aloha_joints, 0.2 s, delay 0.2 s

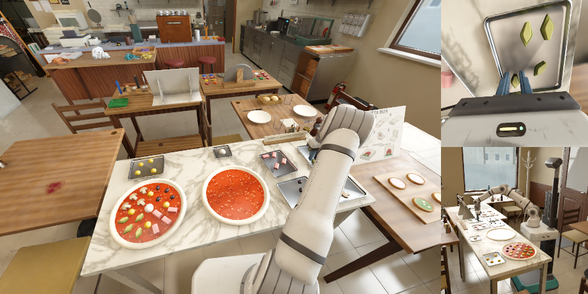R joints 38 53 71 0 56 -38, 589 -410 884, 0 -1 -100, 1 -100 1, 20. Torso joints 497. Base. Camera 7 143 1535, 74 -7 -67, -9 -100 0
[0.657, 0.917, 1.242, -0.008, 0.982, -0.661, 0.18, 0.497, 0.000, 0.000, 0.000]

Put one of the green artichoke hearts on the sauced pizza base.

[0.658, 0.903, 1.245, -0.008, 0.992, -0.662, 0.32, 0.498, 0.000, 0.000, -0.001]
